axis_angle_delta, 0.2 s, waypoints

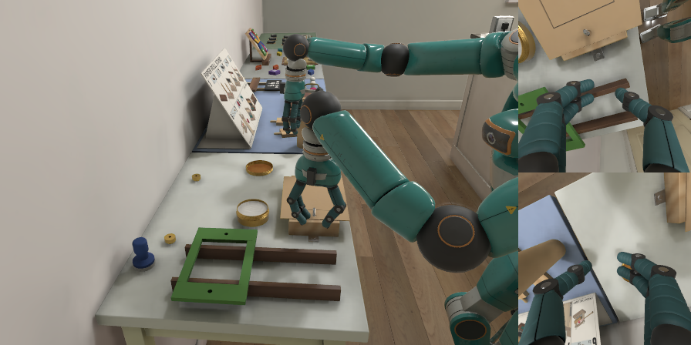R 600 -322 123, 0 0 -100, 25 97 0, 36, tips 0 -27 145, 12 26 146, -12 26 146. L 522 111 94, 0 0 -100, -95 32 0, 30, tips 0 24 146, 12 -23 147, -12 -23 147. Base. Camera 519 774 563, 15 -86 -48, -99 -16 -3

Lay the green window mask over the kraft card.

right position: 0.2 -0.1 -0.2; rotation: 0.40 0.91 -0.11 0.2; gripper: 3.6; thumb: 0.0 0.0 0.0; index: 0.0 -0.1 0.0; middle: 0.0 -0.1 0.0
left position: 0.2 -0.1 -0.1; rotation: 0.47 0.88 -0.03 0.2; gripper: 3.0; thumb: 0.0 -0.1 0.0; index: 0.0 0.1 0.0; middle: 0.0 0.0 0.0
base: 3.3 -2.2 3.8
